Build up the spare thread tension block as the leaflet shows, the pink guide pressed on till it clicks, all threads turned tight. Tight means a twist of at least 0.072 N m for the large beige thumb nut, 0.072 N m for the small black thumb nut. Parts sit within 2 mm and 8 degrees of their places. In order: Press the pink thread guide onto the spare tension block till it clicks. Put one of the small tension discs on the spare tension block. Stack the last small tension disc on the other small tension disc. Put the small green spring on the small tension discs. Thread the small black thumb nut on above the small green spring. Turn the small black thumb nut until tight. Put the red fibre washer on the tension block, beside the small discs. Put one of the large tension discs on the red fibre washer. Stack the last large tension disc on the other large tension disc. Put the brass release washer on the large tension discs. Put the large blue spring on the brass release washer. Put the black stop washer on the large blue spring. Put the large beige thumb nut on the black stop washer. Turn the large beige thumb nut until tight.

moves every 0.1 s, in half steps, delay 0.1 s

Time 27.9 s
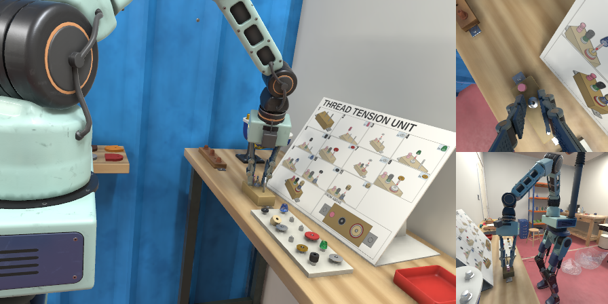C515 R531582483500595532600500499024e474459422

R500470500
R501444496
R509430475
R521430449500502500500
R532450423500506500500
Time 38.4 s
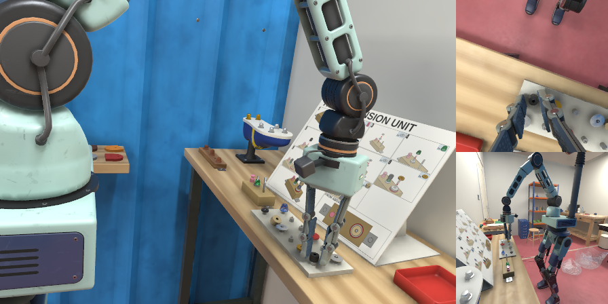C515 R550584400500600500418500558021e499443386

hold
hold
hold
hold
R500484500500494500500
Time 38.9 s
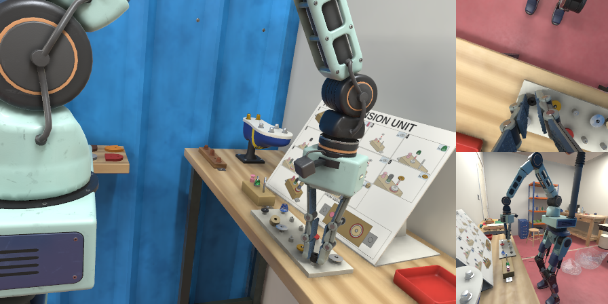C515 R550584400500600500418500558015e499443386

R499456502500486500500
R497434512499464497500
R489426531502432494500
R484434550501412491500
R483450566500404488500
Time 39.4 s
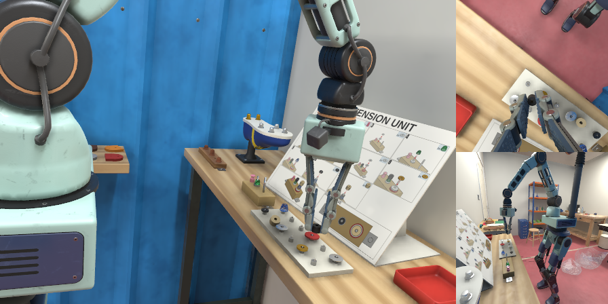C515 R548568407504600502401504513015e490434380

R481468576499404490500
R480480582498404492500
R480488585497404493500
R480496585496406495500e510514521
R481500588495406497500
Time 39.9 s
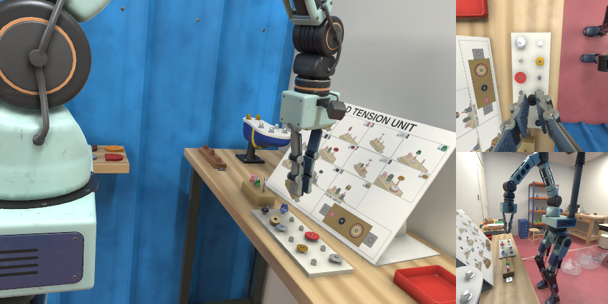C515 R543562429507600506430509429015e489434381

R478500588493404496500
R478500588494404494500
R478500588497404493500
R479500591496402495500
R479502591495406497500
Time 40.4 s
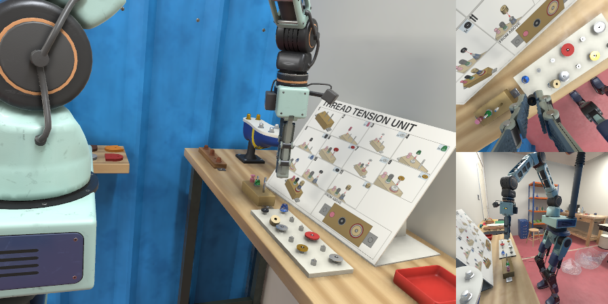C515 R537562454506600506516505401015e495441389

R479506591494406498500
R479508591490406501500
R481516588491408503500
R482530582493412503500
R487538561496432502500e525570542
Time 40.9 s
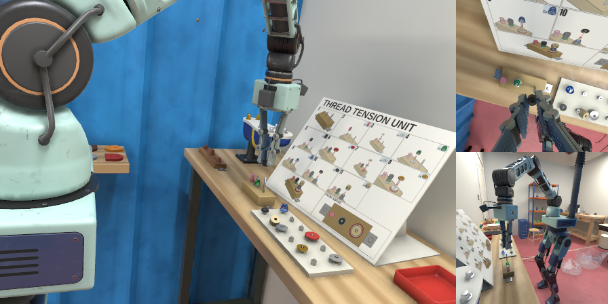C515 R532566479500600500587500450015e504460403

R494540532498464499500e523550520
R499530509501486498500e518526502
R500514500
hold
R500500500
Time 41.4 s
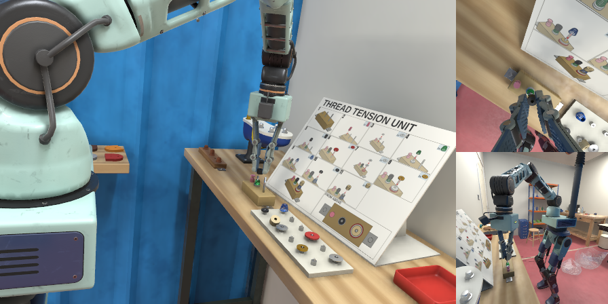C515 R531573483500600500594500465015e508467406

hold
R499502502
R497504505
R497504505
R498504503
R500506500
R500512500
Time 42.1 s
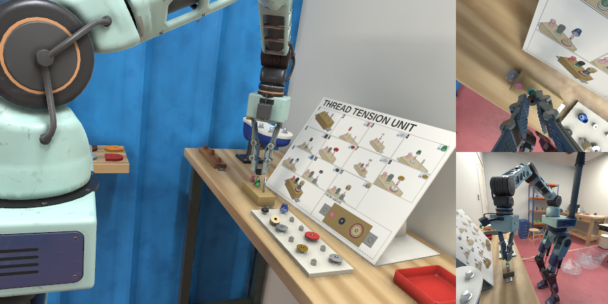C515 R530574484500600500594500465015e508468406

R500516500
R500514500
R500510500
hold
hold
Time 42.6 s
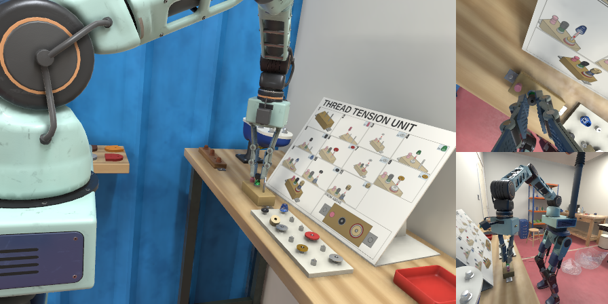C515 R530577484500600500594500465015e508469407

R500504500502546501500
R500504500502592501500
R500504500500608500500
R500504500499610502500
R500504500502612501500
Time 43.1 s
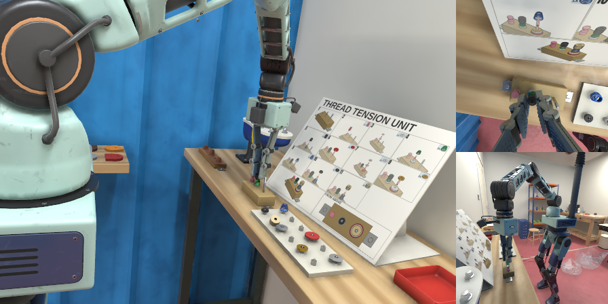C515 R531577483500600500554500416015e504467409

R498504499500610500500
R498504499500612500500
R498504499501610503500
R498504499501610503500
R497502501500610500500
